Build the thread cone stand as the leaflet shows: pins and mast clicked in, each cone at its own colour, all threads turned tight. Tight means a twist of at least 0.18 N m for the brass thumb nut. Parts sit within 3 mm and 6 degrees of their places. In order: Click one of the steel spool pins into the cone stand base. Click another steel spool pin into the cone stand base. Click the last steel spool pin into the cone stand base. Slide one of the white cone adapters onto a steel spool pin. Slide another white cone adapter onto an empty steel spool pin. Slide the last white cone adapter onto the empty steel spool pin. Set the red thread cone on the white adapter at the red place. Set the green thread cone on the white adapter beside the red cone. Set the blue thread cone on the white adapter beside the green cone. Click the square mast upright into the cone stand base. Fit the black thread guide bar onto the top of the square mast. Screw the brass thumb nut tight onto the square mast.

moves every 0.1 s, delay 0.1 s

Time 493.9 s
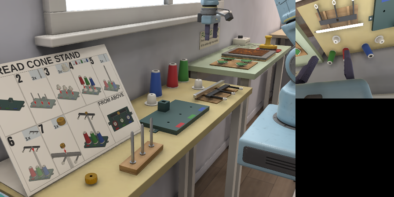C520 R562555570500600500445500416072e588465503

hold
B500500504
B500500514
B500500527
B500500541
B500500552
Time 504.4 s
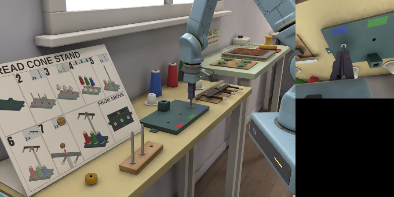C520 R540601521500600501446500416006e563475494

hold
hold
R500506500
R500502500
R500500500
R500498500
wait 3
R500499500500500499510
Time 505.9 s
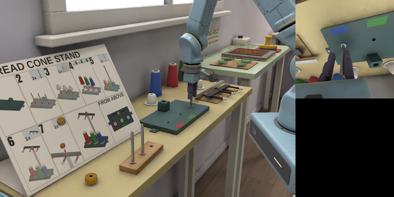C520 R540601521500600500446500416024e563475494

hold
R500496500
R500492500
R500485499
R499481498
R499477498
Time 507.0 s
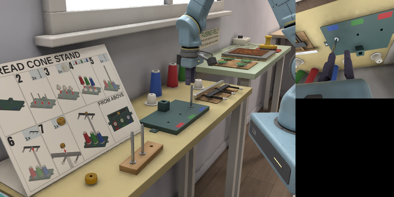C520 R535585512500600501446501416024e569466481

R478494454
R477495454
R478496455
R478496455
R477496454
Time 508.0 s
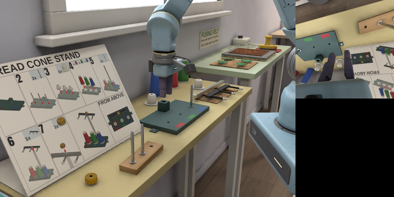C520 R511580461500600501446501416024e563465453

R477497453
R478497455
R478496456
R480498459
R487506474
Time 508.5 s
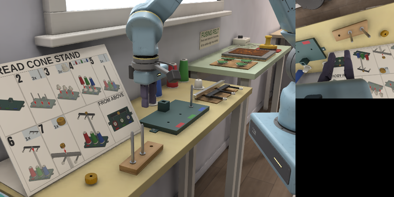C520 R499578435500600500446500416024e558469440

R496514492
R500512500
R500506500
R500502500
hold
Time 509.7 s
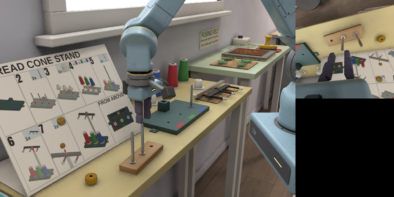C520 R496586431500600500447500415024e552474436

R500525501
R500525500500500500490
R501521501
R501516502
R501508501
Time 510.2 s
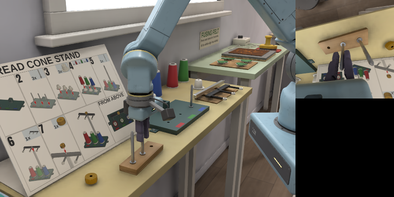C520 R497600432500600500447500415014e544481436

R501503500
R500500500
R500500500500500500486
R500500500
hold
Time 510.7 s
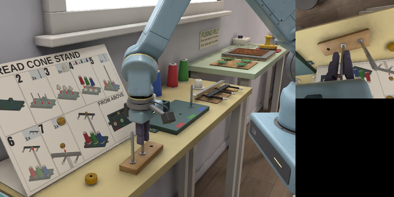C520 R497601432500600500447500415011e543482436

hold
hold
hold
hold
hold
R500497500
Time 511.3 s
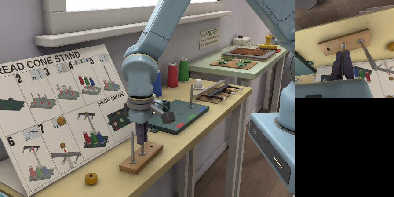C520 R497601432500600500447500415006e543482436

R500494500
R500490500
R501487502
R505486512
R511487524
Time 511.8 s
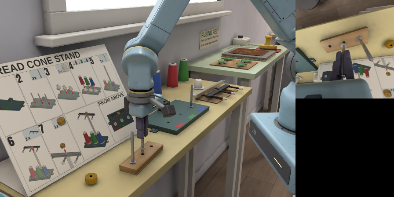C520 R497596433500600500447500415006e545479436

R516492536
R520496544
R521499547
R521499546
R521499546
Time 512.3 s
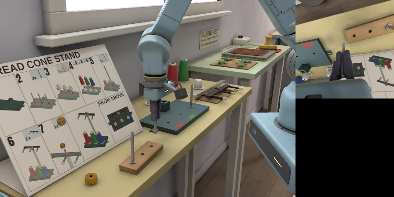C520 R507593455500600500447500415006e551473449

R521499546
R521499547
R521499547
R521500547
R521499547
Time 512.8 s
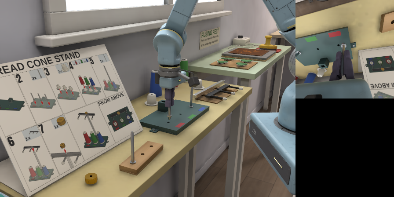C520 R518593481500600500447500415006e556470465

R521499546
R520500543
R513504530
R507508516
R503507507
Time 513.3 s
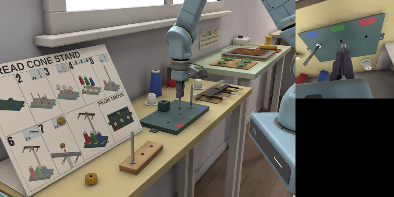C520 R528594502500600500447500415006e561470479

R501504503
R500501501
hold
hold
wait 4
R500503500
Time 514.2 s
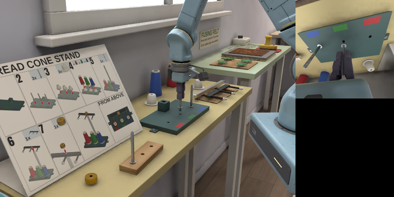C520 R528595503500600500447500415006e560471481

R501507500
R501508500
R500506500
R500506500
R500507500
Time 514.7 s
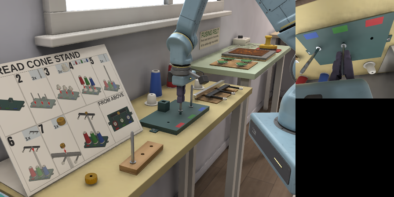C520 R529598503500600500447500415006e558473483

R500508500
R500511500
R500513500
R500515500
R500513500
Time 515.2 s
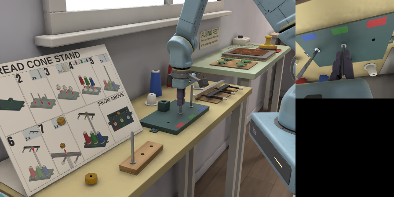C520 R529601503500600500447500415006e556475484

hold
hold
R500506500
R500503500
R500500500
R500499500
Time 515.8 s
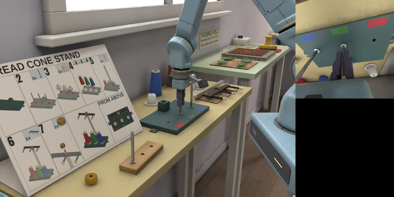C520 R529601503500600500447500415006e556475484

R500498500
hold
hold
R500499500500500500510
R500500500500500500518
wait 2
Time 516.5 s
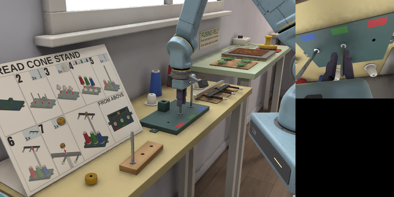C520 R528601503500600500447500415018e556475484

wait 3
R500497500
R500492500
R500485499
R499480498
R499477498
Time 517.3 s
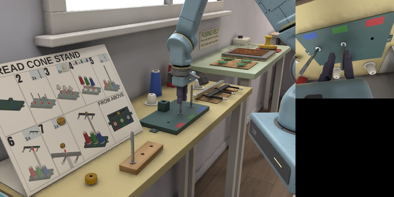C520 R528598503500600500447500415024e559473482

R498476496
R493477484
R486481470
R481486460
R479490455
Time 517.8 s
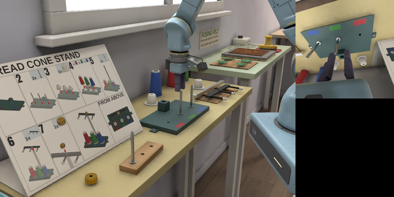C520 R525585496500600500447500415024e565466473

R479493453
R478493452
R478493453
R479493453
R478494453
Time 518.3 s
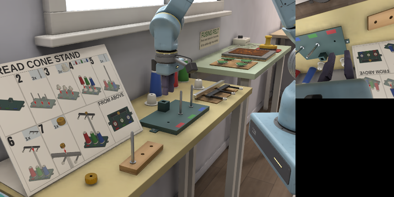C520 R513580470500600500447500415024e563465458

R478495452
R478497452
R478497452
R478498452
R478499453
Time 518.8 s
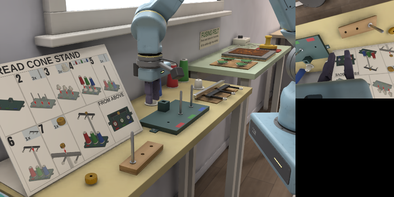C520 R501578443500600500447501415024e558468445

R478499453
R480500456500501500500
R488508473
R495515490
R499512499
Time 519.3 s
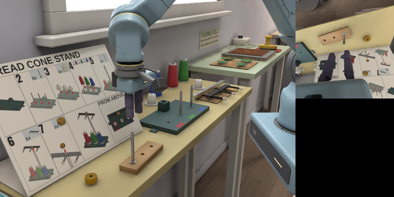C520 R491579420500600501446501416024e552474433

R500506500
hold
hold
hold
hold
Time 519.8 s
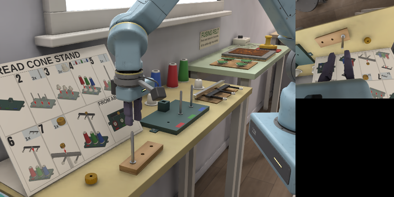C520 R491582420500600501446501416024e550476433

hold
R500508501
R499516501
R499521501499499500500
R500523500
R500524501
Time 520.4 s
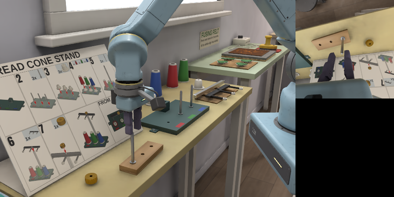C520 R490590420500600500447500415024e547479432

R500524501500500500490
R501521501
R501517501
R501509501
hold
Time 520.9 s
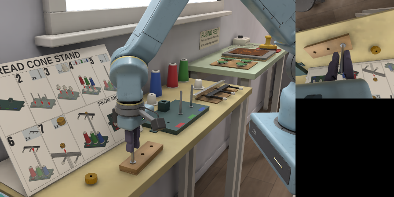C520 R491601421500600500447500415014e541485431

hold
R500500500500500500486
hold
hold
hold
hold
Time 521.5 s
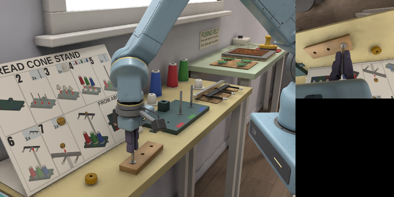C520 R491601421500600500447500415007e540485431

hold
hold
hold
R500497500
R500494500
R500490500
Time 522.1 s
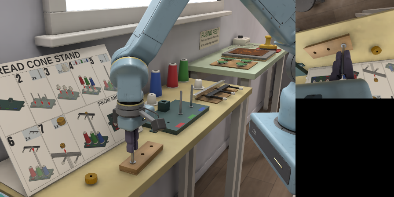C520 R491600421500600500447500415006e541485431

R501487502
R505486513
R510487526
R515491538
R519496545
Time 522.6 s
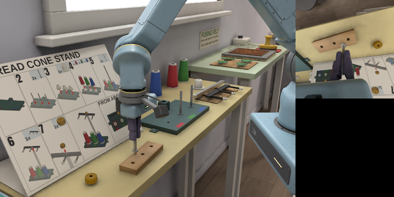C520 R493594427500600500447500415006e545479436

R521499549
R520499549
R520499549
R521499550
R520499550
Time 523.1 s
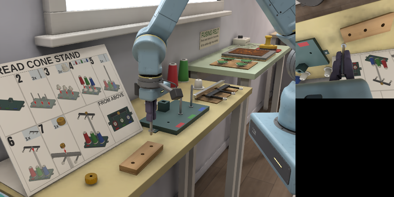C520 R504593453500600499447499415006e550473451

R520499550
R520499548
R518499544
R513504533
R507509518
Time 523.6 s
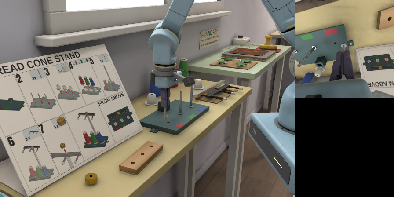C520 R515592480500600499447499415006e556471468

R504508508
R502503504
hold
hold
hold
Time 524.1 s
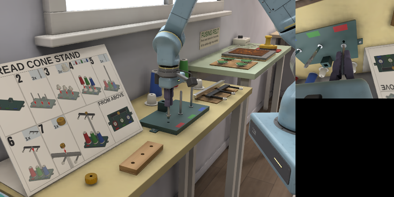C520 R517595485500600499447500415006e555472471

R500500500
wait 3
R500504500
R500507500
R500508500
R500506500
R500506500
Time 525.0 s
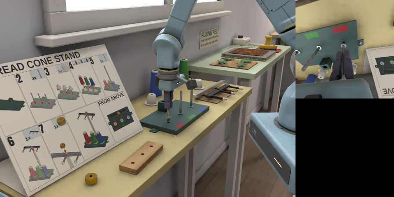C520 R517597485500600499447500415006e553474472

R500507500
R500509500
R500511500
R500513500
R500515500
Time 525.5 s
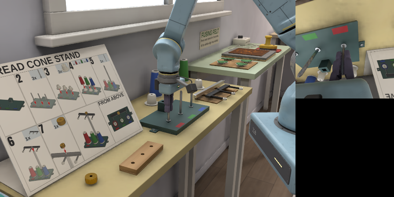C520 R517600485500600500447500415006e551475473

R500512500
hold
R500511500
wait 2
R500506500
R500503500
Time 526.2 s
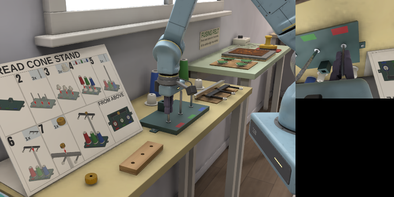C520 R517601485500600500447500415006e550476473

R500500500
R500499500
R500498500
hold
hold
R500499500500500500510
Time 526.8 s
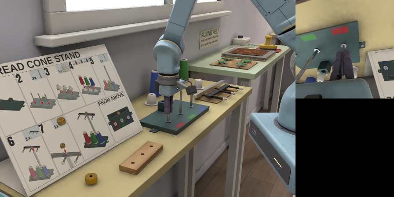C520 R517601485500600500447500415006e550476473

R500500500500500500518
hold
hold
hold
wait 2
R500497500
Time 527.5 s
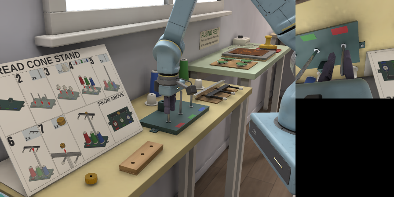C520 R517601485500600500447500415024e550476473

R500492500
R500485499
R499480498
R499477498
R498476501500500500506
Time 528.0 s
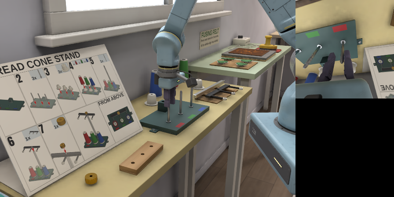C520 R517595485500600500447500415024e554472471

R496479514501498502500
R493485529502496504514
R492494541502494505500
R491499548503493506520
R491504548503493507500
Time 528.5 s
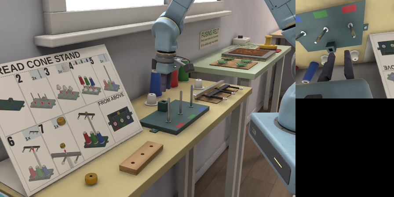C520 R513586498494600502453499412029e561469475

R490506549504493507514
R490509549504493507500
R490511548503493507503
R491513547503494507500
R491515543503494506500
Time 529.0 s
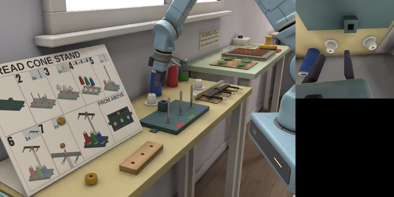C520 R509590522482598506464499407051e562475493

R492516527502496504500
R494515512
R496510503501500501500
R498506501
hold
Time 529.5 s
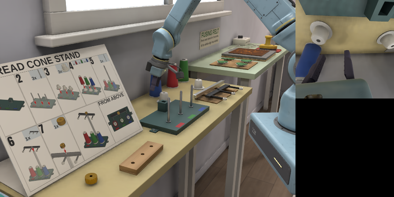C520 R505597535475597508470500405051e561483504

hold
hold
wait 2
R505500503499506499500
R510500506499513498500
R512500508498517498500
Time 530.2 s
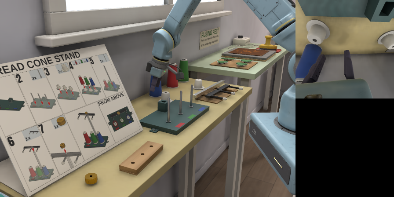C520 R506598536476597508466500406051e560483504

R512500508498518498500
R513500509498519497500
R512500507498518497500
R510500507499516498500
R509501506499513498500
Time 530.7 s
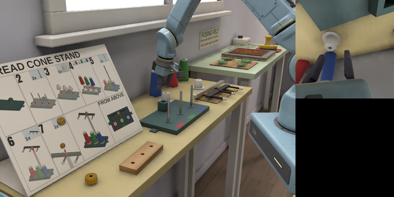C520 R512598540484598512437499423051e558483500

R506501504499508498500
R503500502500504499500
hold
hold
hold
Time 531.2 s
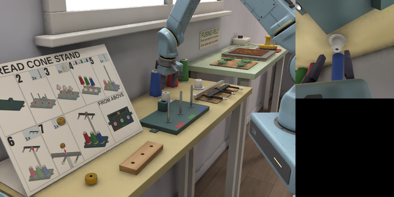C520 R515598542488598513426500432051e556483498

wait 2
R501506502
R501513503
R500517504
R499517503500500500489
R499516503
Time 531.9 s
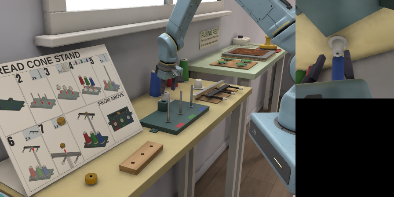C520 R515602543488598513426500432051e554486501

R500512503
R501507502
hold
hold
R500499500500500500491
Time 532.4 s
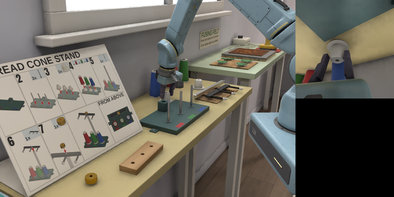C520 R515608544488598513426500432040e553489504

hold
R500500500
R500500500500500500495
hold
hold
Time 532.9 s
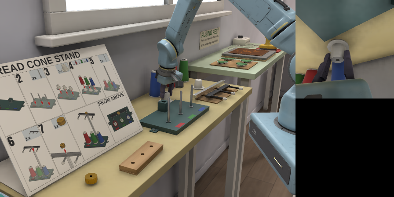C520 R515608544488598513426500432033e553489504

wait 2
R500495500
R500489499
R500480491500499500500
R500474481500498500500
R500469469500496500500
